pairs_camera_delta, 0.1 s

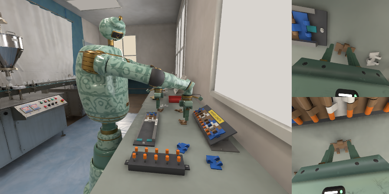R 264 135 899, 1 98 22, -4 22 -97, 42. L 102 78 1139, 1 98 21, 22 -21 95, 42. Base. Camera 365, -2 -98 -21

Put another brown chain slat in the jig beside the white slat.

R: position x=+1 y=+0 z=+1 rotation rx=+0.1 ry=+0.1 rz=-0.4 | L: position x=+7 y=-4 z=+20 rotation rx=+0.5 ry=+5.3 rz=+1.1 | base forward=+0 left=+0 turn_left=+0.0
